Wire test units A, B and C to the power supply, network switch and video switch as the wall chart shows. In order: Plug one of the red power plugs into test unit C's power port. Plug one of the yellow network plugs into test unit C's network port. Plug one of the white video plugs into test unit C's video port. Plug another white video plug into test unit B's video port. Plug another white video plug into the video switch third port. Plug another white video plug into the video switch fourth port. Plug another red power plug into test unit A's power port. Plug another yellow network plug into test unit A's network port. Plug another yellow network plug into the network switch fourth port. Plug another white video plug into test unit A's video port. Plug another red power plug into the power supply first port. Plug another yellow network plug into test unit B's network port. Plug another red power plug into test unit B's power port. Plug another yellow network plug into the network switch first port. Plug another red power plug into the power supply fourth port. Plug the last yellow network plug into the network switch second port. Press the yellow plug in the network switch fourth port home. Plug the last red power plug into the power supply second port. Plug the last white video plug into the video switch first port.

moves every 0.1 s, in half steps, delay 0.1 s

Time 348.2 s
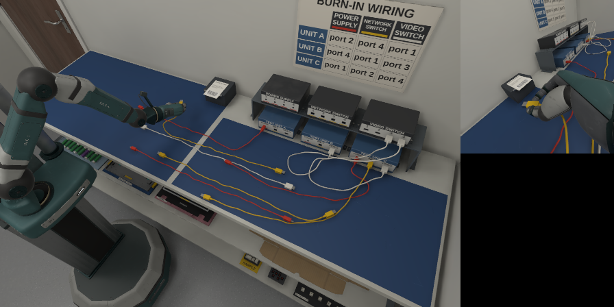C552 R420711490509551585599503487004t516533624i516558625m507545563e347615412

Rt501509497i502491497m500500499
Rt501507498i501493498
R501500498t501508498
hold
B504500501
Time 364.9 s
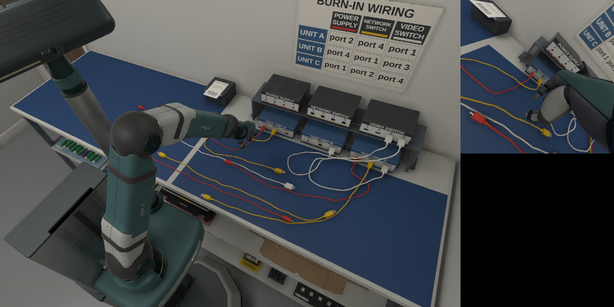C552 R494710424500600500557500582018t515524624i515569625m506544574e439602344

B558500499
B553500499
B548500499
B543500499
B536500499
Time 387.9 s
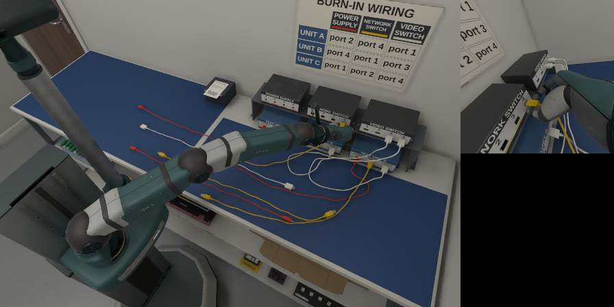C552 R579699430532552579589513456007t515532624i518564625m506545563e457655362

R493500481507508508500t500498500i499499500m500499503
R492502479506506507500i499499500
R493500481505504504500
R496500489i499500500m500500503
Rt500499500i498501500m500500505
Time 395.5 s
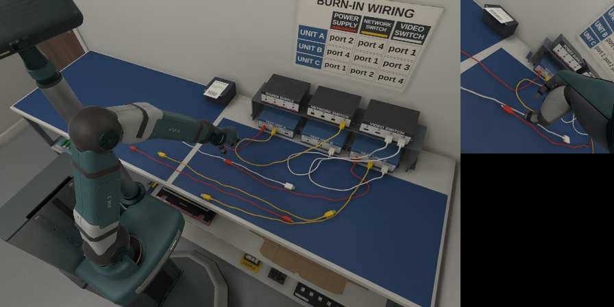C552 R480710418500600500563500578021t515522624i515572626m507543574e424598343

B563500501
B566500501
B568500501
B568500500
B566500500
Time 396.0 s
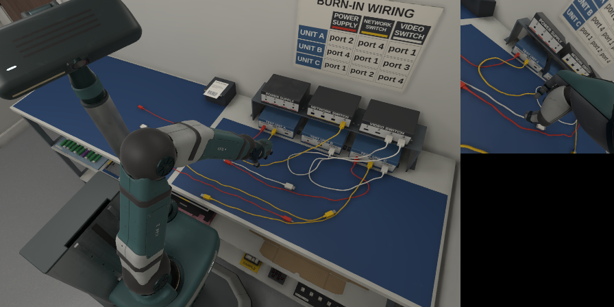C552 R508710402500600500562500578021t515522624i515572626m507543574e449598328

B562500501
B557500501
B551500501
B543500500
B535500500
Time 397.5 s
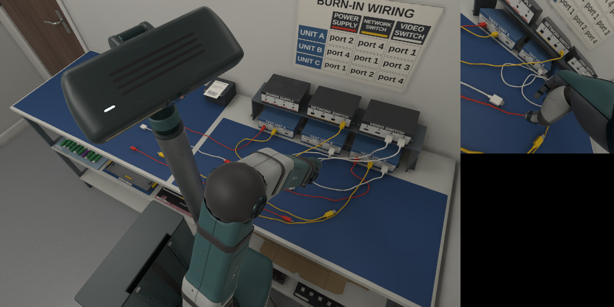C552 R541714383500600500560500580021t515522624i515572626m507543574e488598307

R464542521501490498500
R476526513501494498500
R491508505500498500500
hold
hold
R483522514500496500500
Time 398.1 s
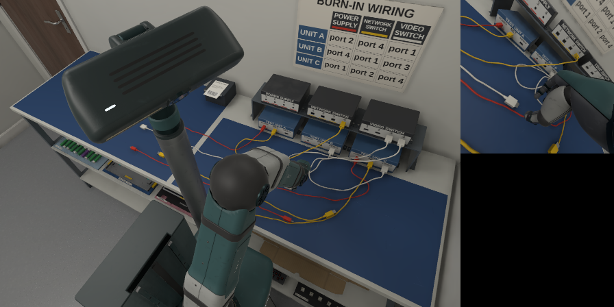C552 R535721387501600500555500584021t515522624i515572626m507543574e490601313

R468546527500492500500
R469554530500492500500
R473550525502494501500
R483542514502496501500
R492532503
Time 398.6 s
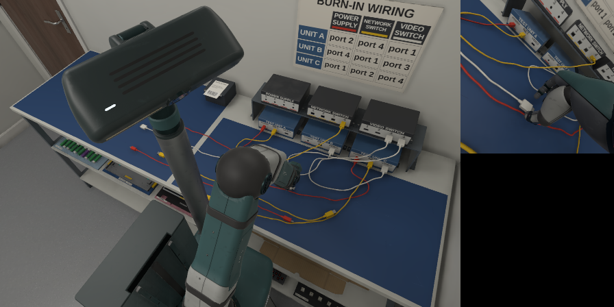C552 R529731392500600500550500586021t515522624i515572626m507543574e492607322

R497516501
R498504499
hold
hold
Rt500505500i500495500
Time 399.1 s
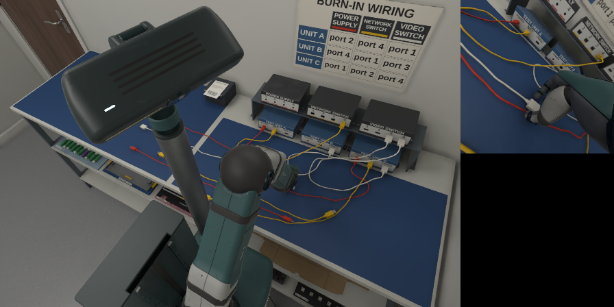C552 R528735393501600500550499587021t515522624i515572626m507543574e493609324

hold
Ri500494500
Rt500504500i500493499
Ri501492499
Rt500503500i501492499
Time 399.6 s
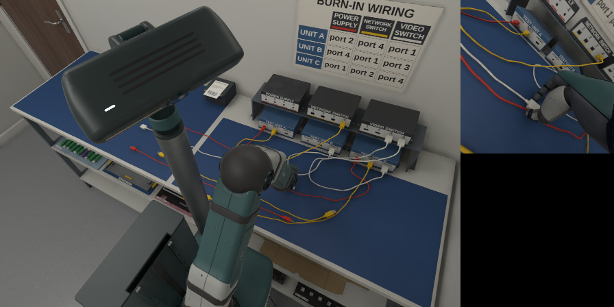C552 R528735393501600501550499587014t515528624i515568626m507543574e493609324

Rt500504500
Ri500495500
Rt500504500i500495500
Rt500505500i500501500
R501504498t501505499i501495499
Rt501512497i502488497m500500498
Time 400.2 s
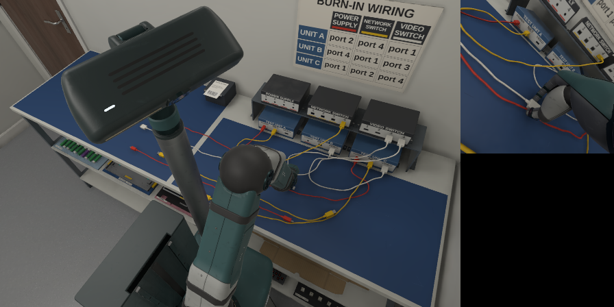C552 R528735393500600500550500587009t515530625i515564626m507543574e493609324

Rt502517495i503482495m500500497
Rt502518494i503482494m500500497
Rm500500497
Rm500500497
R499500497i502483494m500500497
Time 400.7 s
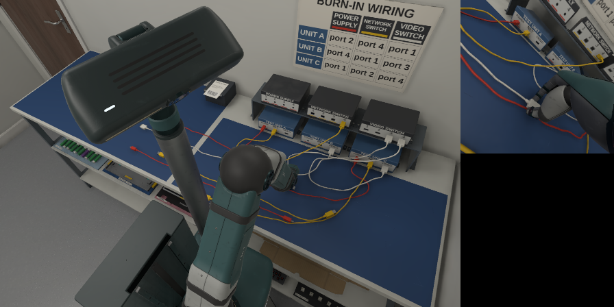C552 R528735393501600500550499587007t515531624i516561626m507543570e493609324

R499478497m500500497
R500458500
R501466498t501517495m500500497
hold
hold
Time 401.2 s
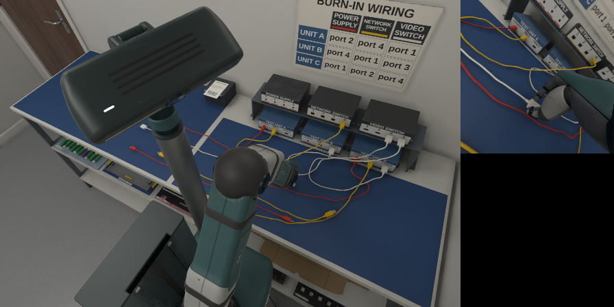C552 R528729393500600500550500587007t515531624i515561626m507544566e491606321

Rm500501498
R497498501498496499500
R494498508487480494500
R490498513475462488500
R485498518464444483500
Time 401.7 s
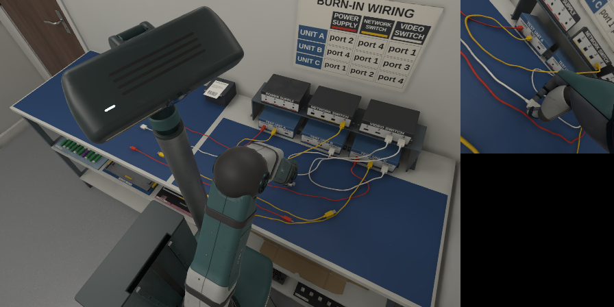C552 R527729394506599490536507593007t515531624i515561626m507545563e490606322

R482498520459432484500
R479500521458426485500
R477498521459424488500
R476498518462422492500
R477498516464420492500
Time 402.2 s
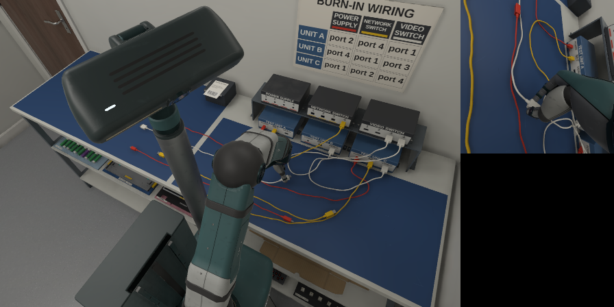C552 R523728398535588468473542587007t515531624i515561626m507545563e489612330

R480498515466420498500
R482500516467422500500
R494510524472432503500
R508518530480448504500
R520522533489474504500
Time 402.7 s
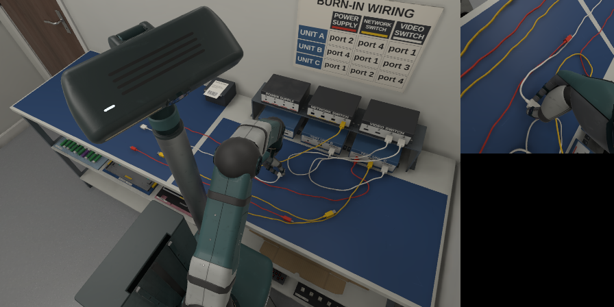C552 R521730404555580476429560538007t515531624i515561626m507545563e489621340

R524520530
R517512516
R506504505
hold
hold
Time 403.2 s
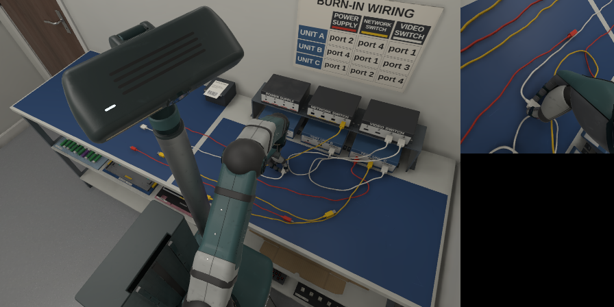C552 R525733409555580476428560535007t515531624i515561626m507545563e491627344

R500500500500500500500
Rt501511497i502489497
Rt500503499i500497499
Rt500498500i500501500
Rt500496500i500503500
Rt500494500i500507500m500500501
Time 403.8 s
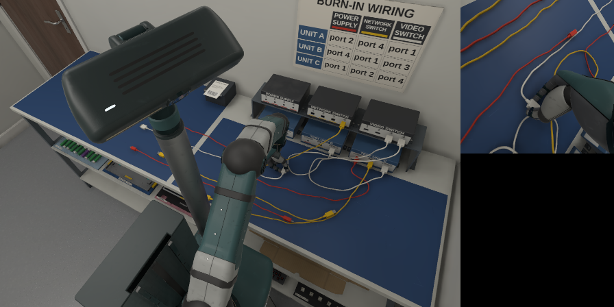C552 R525733409555580476428560535010t515529625i515563626m507545563e491627344

Rt500490500i500511499m500500502
Rt500494500i500508500m499499507
Ri500506500m499498508
Rm500499507
Ri499505500m500500502
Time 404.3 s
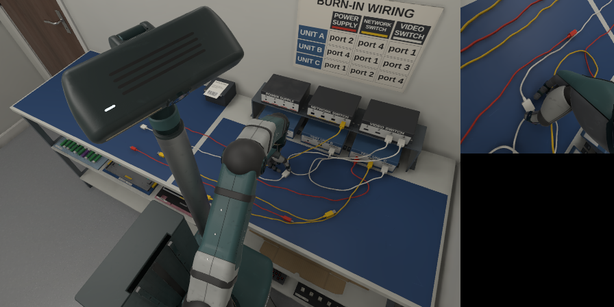C552 R525733409555580476428560535020t515521625i516570625m506543571e491627344

R498492499m500500502
R495466502i499506501m500501502
R502440501503504499500i500502501
R523428493508524497500i500499500
R549434483514548498500i500497500
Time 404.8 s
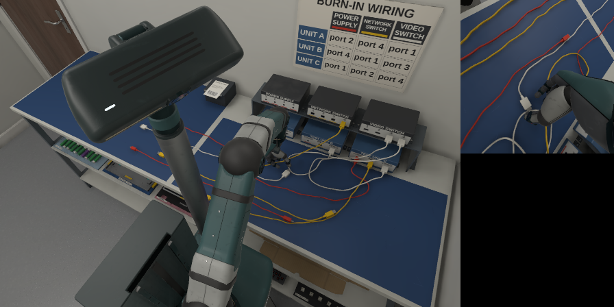C552 R525724409555580475430560539024t515521625i515575626m506544574e490624342

R573460474521568497500
R591482469526584496500
R597492465529588498500
R597492461533588500500
R596490453535588500500
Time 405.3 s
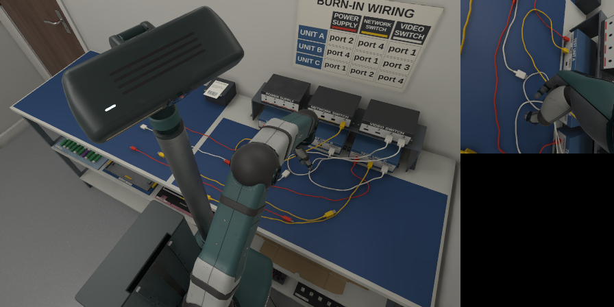C552 R546716401533586462478546586023t515521625i515573626m506544574e497616331

R596492449537586501500
R596492445539584502500
R594492439540584503500
R591492431545584503500
R589494426547582504500
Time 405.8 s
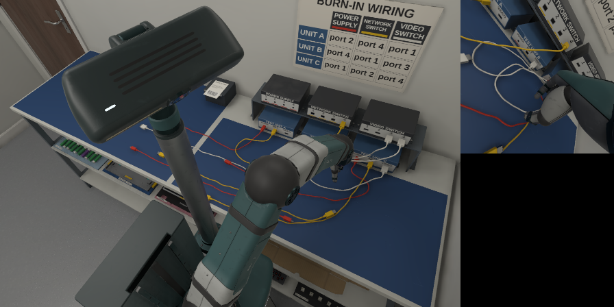C552 R571714387504598481553514584022t515521625i515573626m506544574e504611319

R587494421549580503500
R585494415552578502500
R580496411556576503500
R577498408558574502500
R575500402561570501500
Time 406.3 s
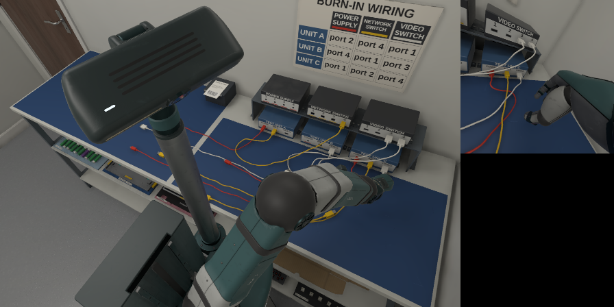C552 R593712367503595530596489524022t515521625i515573626m506544574e509607307

R573502397564568499500
R570504395567566498500
R563504399567558498500
R552504414557546495500
R541504435542532495500
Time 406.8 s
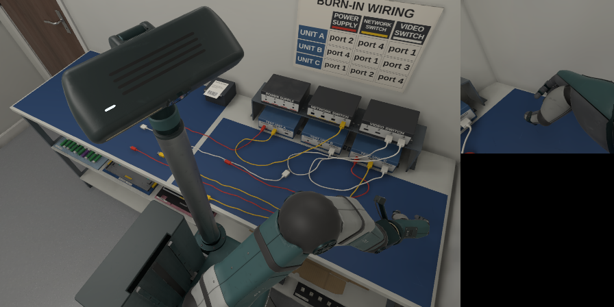C552 R613711341538559571590497456022t515521625i515573626m506544574e519612298

R521504463523516497500
R507502485507506499500
hold
hold
hold
hold
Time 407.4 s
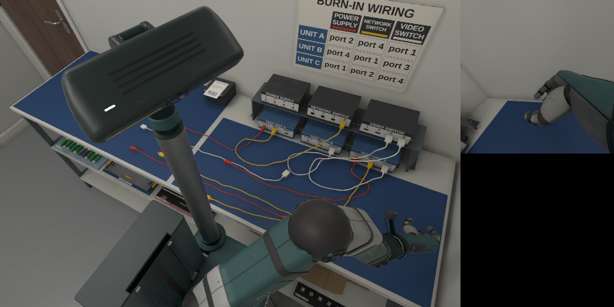C552 R616711337544551574586500449022t515521625i515573626m506544574e522613296

B498500500
B493500500
B485500500
B478500500
B472500500
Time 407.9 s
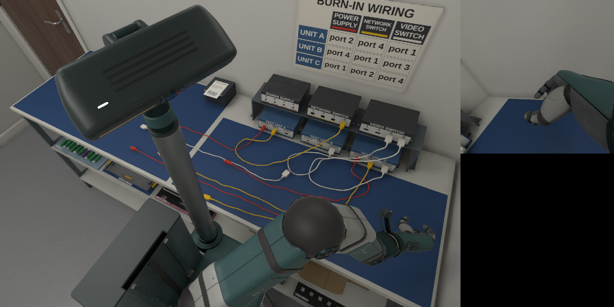C552 R613711339544551574586500449022t515521625i515573626m506544574e519613298

B466500500
B459500500
B454500500
B449500500
B444500500
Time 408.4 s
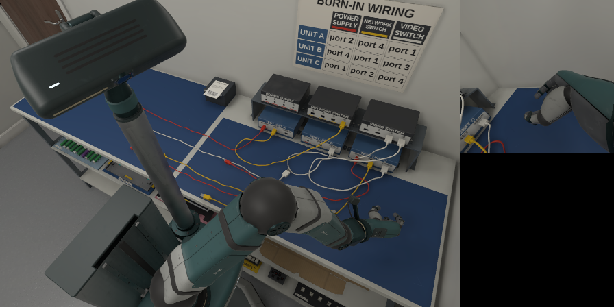C552 R591711351544551574586500449022t515521625i515573626m506544574e496613311

B440500499
B436500499
R500500500 B433500500
B431500500
B430500500
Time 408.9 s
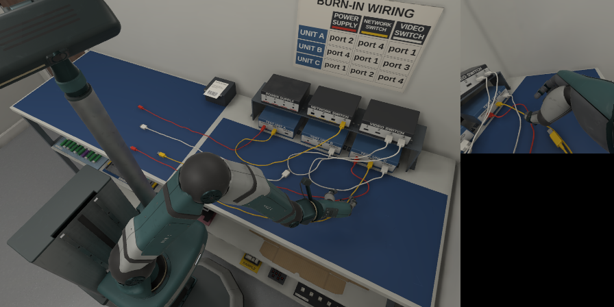C552 R564711367544551574586500449022t515521625i515573626m506544574e472613325

B429500500
B429500500
B429500500
B430500500
B432500500
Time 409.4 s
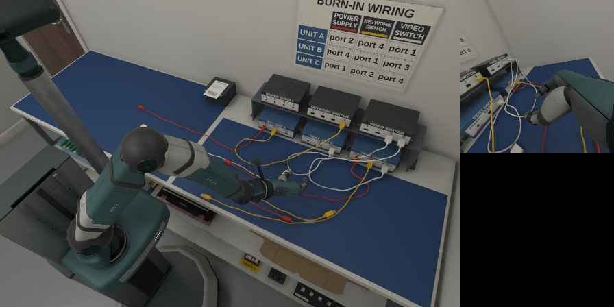C552 R527711389544551574586500449022t515521625i515573626m506544574e432613348

B434500499
B437500499
B441500500
B446500500
B451500500
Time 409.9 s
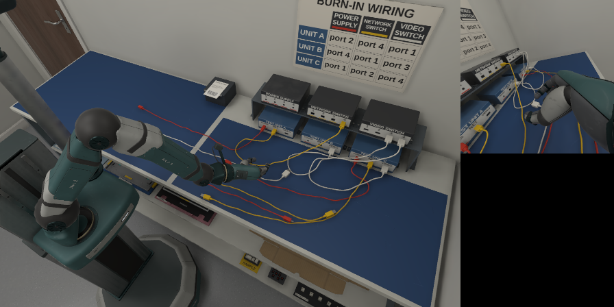C552 R500711404544551574586500449022t515521625i515573626m506544574e408613362

B456500500
B461500500
B467500500
B474500500
B481500500
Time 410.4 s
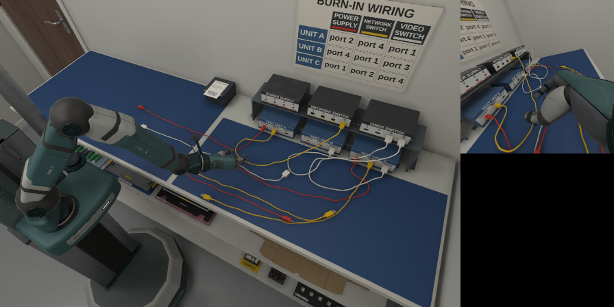C552 R481711415544551574586500449022t515521625i515573626m506544574e388613374

B487500500
hold
hold
hold
hold
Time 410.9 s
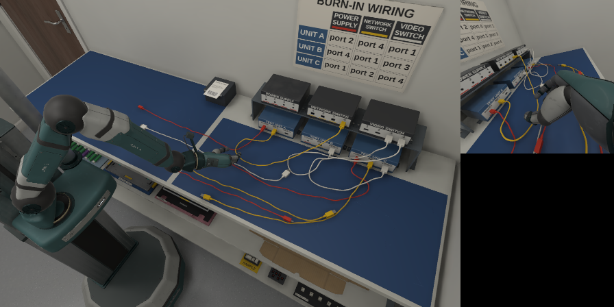C552 R477711417544551574586500449022t515521625i515573626m506544574e382613377

hold
R524504485500504500500
R554510468500508500500
R579514452500512500500
R594516444500514500500
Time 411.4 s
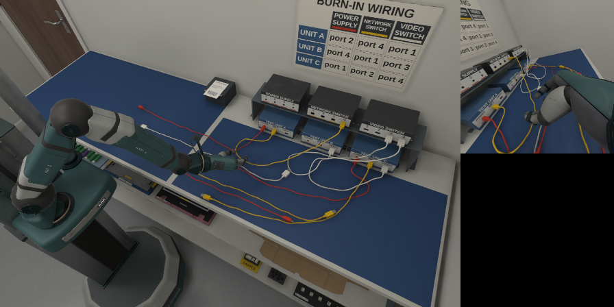C552 R485713413547551572584500445022t515521625i515573626m506544574e385616376

R601518436500514500500
R602520434500514500500
R594534439500512500500
R579550448499510497500
R547558464499506497500
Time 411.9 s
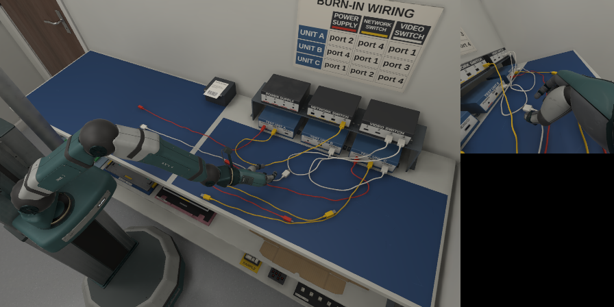C552 R512720398555551566577501436022t515521625i515573626m506544574e398630371

R516556483
R501534492
hold
hold
R499500497
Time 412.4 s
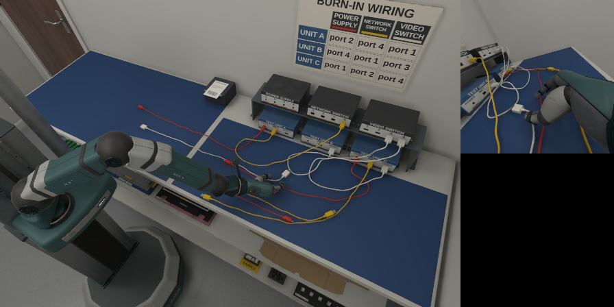C552 R516730395556551565576500435022t515521625i515573626m506544574e404641370

hold
hold
R520506520500498500500
R537512539500496500500
R541520545500494500500
R535522538
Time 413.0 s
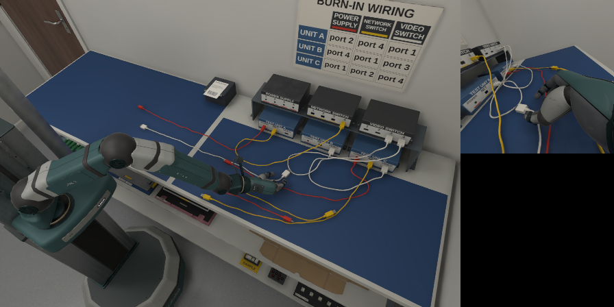C552 R521732400555551566577500436022t515521625i515573626m506544574e406648373

R523522526500498500500
R512522512500498500500
R505514504
hold
hold
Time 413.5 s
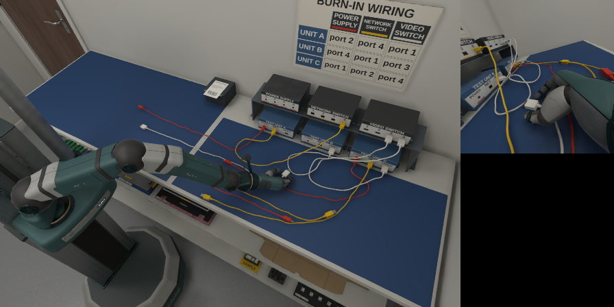C552 R525736405553551567578500438022t515521625i515572626m506544574e408655374

Rt500505500i500494500
hold
Rt499505500i500493500
Rt499505500i500492500
Rt499505500i500492499
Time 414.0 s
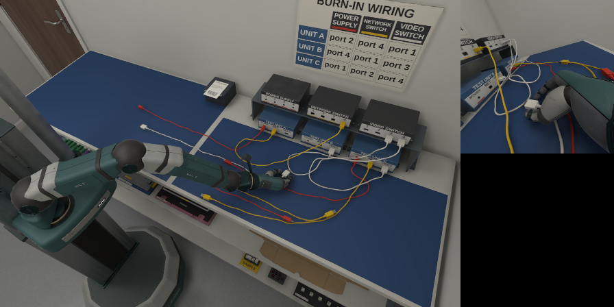C552 R526736405553551567578500438015t516526625i515567626m506544574e408655374

Rt499505500i500491499
Rt500505499i501492499
Rt499502499i500498499
Rt500508498i501492498m500500499
Rt500514496i502487495m500500497
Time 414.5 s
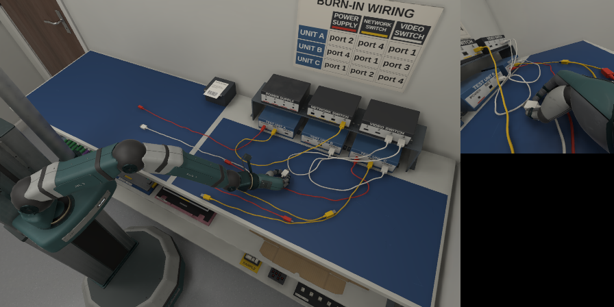C552 R526736405553551567578500438010t516529625i515562626m506544574e408655374

Rt501518495i503482494
Rm500500497
Rt501518495i503483494m500500497
Rm500500497
R500488500m500500497
R499462502
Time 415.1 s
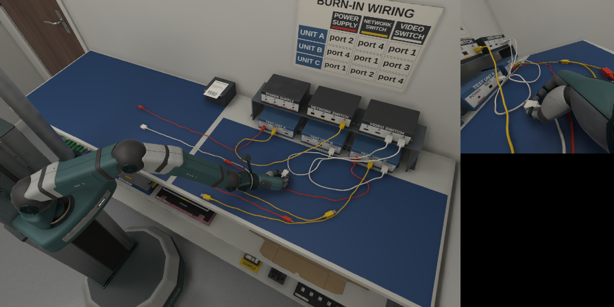C552 R525736405553551567579500438007t516530624i516561626m507544569e408655374

R497438521500498500500t500512497i501488496m500500497
R496428553500492500500t500507498i500492498m500500497
R493428578500490500500m500500497
R493432587500488500500t501508498m500500497
R492444580500488500500m500501498
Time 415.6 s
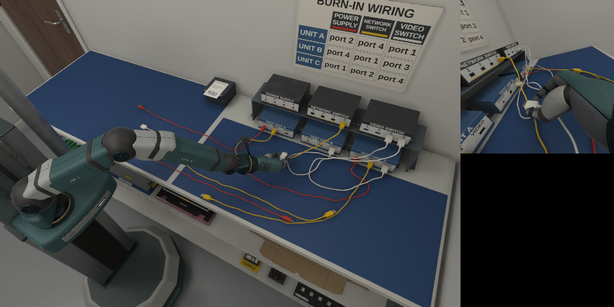C552 R524717420548551571583500444008t515530625i515561626m507544564e403644379

R493458565500490500500
R496472542
R498486519
hold
hold
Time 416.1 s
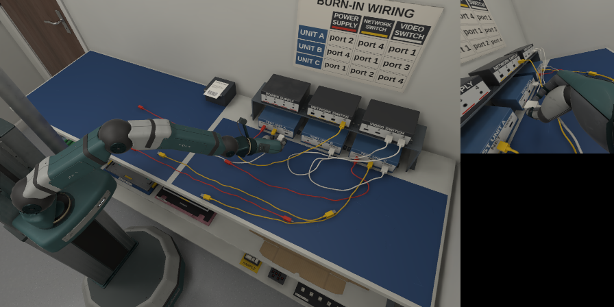C552 R523711430545551573585500448009t515530625i515561626m507545563e402642382

R497502501500500500500
hold
hold
hold
B503500500
B513500500
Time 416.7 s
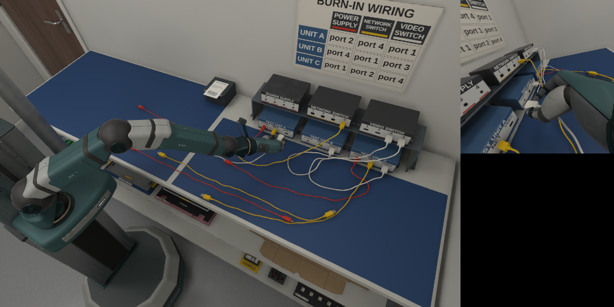C552 R523711430545551573585500448009t515530625i515561626m507545563e402642382

B522500500
B523500499
B513500499
R497496503
hold
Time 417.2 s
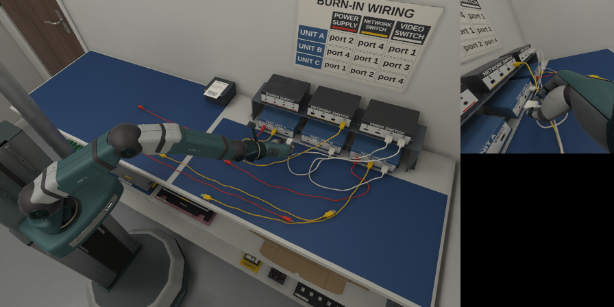C552 R531712425545551573585501448009t516530625i515561626m507545563e409642378

hold
hold
hold
hold
hold
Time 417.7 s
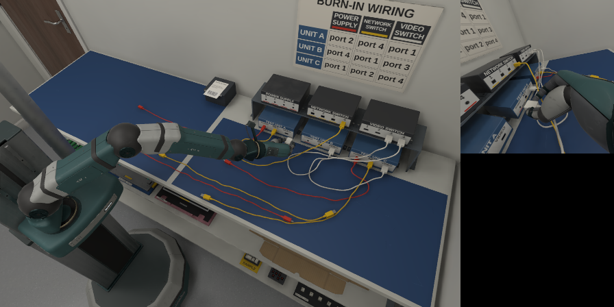C552 R530711425545551573585500448009t516530625i515561626m507545563e409642378

hold
hold
hold
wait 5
R494518517500498500500
R491540535499496502500
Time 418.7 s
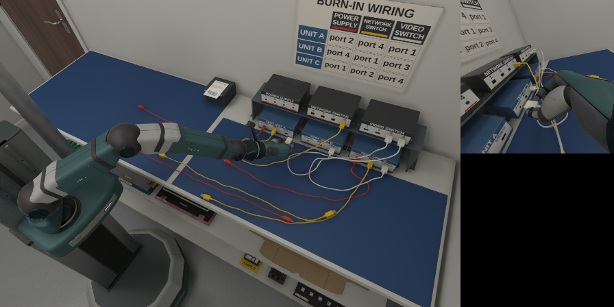C552 R530713427544551574586500448009t516530625i515561626m507545563e409643379

R487558553501492503500
R483568562501492503500
R490562561499492502500
R499548555499492502500
R507530543t502509498i502490497
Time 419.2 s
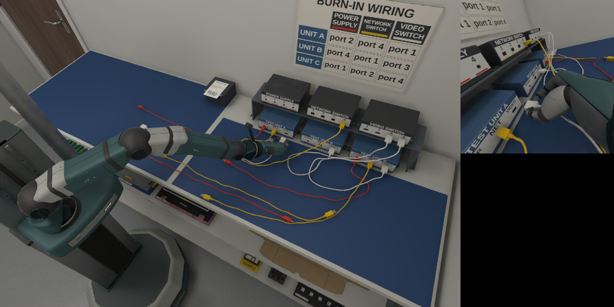C552 R527729442538552576589502454009t516530625i515561626m507545563e411657386

R511516534500496500500t502511497i502488496
R510506518t501508498i501491497
hold
hold
hold
hold
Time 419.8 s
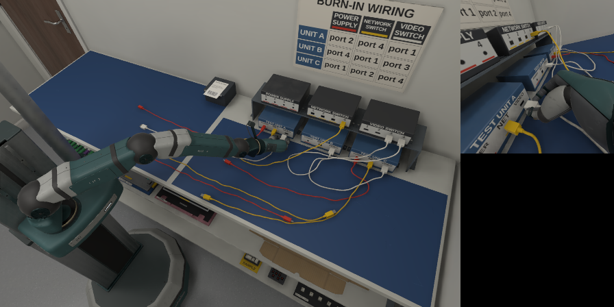C552 R529731447536553577590502456009t516529625i515561626m507545563e412663388

hold
hold
R501498498
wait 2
R500500500
hold
R502500501
R505500502497498497500
R505500502
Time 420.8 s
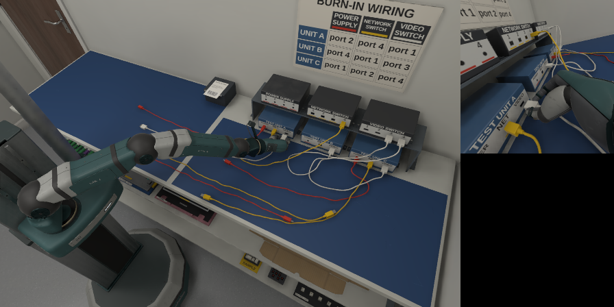C552 R530731447537553577590501456009t516529625i515561626m507545563e412664388

R504500502499498497500
R501500503
R503500503
R503500503
R502500505
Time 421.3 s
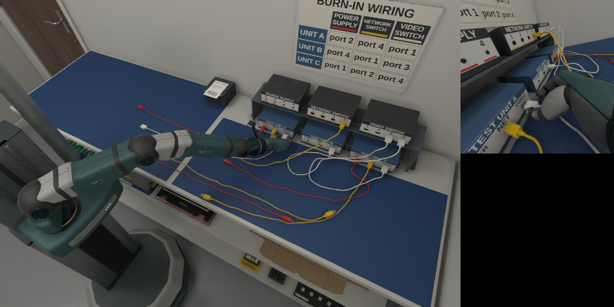C552 R531731448537553577590500457009t516529625i515561626m507545563e412666388

R502498505
Rt501509498
Rt502511497i502489496
Rt502513497i502487496
Rt502514496i502486495
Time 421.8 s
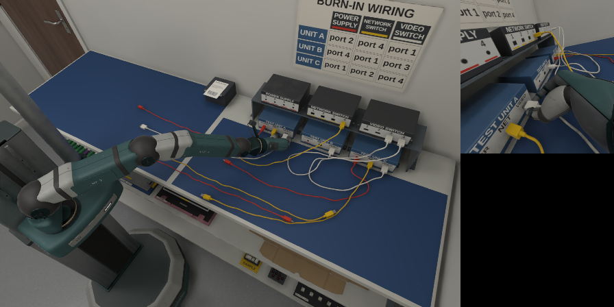C552 R531731448537553577590500457008t516530625i516560625m507545563e412667388

R501500503t503522493i504479492
R502502505t503528489i505473488
R503502508i505472487
R502502510t504528489
R502502510500498500500
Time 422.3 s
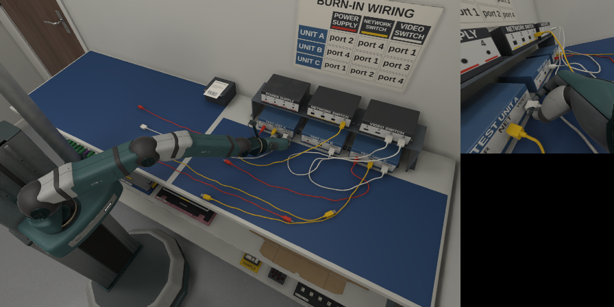C552 R531731449536553577590500457007t515531624i516560625m507545563e412668388

R501502512
R501502512
R500502511
R499502513
R499502513
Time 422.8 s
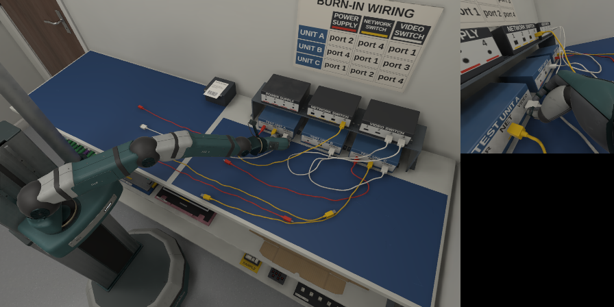C552 R531731449536553577591500458007t515531624i516561625m507545563e412668388

R499502513
R498504514
R500504515
R501504518
R500502520500498500500
